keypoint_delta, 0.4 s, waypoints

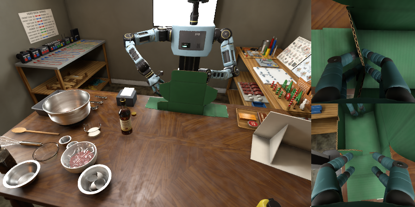R 46 590 1011, 60 78 -19, -31 1 -95, 40, tips 18 -29 131, 19 28 131, -19 28 131, -19 -28 131. L 299 669 945, -7 94 -34, -98 0 21, 0, tips 20 2 129, 19 -10 129, -19 -6 128, -19 6 128. Base. Camera 1581, -1 56 83, 100 1 0

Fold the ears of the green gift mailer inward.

R428564444528469476527468486t500502500i500500500m500499500r500500500 L501517497500502505500502505t499477484i500536475m500531477r500470477 B499499500
